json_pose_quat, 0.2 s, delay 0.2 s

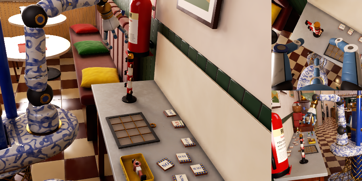R 491 108 381, 40 10 -91, -24 -95 -21, 79, tips 0 -48 147, 41 24 147, -41 24 146. Base. Camera -140 -1165 841, 45 76 -46, 87 -49 4
{"arm": {"position": [0.491, 0.108, 0.381], "rotation": [0.081, -0.968, 0.138, -0.195], "gripper": 0.079, "thumb": [0.000, -0.048, 0.147], "index": [0.041, 0.024, 0.147], "middle": [-0.041, 0.024, 0.146]}, "base": [0.000, 0.000, 0.000]}

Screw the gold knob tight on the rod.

{"arm": {"position": [0.516, 0.115, 0.368], "rotation": [0.061, -0.987, 0.037, -0.146], "gripper": 0.050, "thumb": [0.000, -0.033, 0.147], "index": [0.027, 0.016, 0.147], "middle": [-0.028, 0.016, 0.146]}}
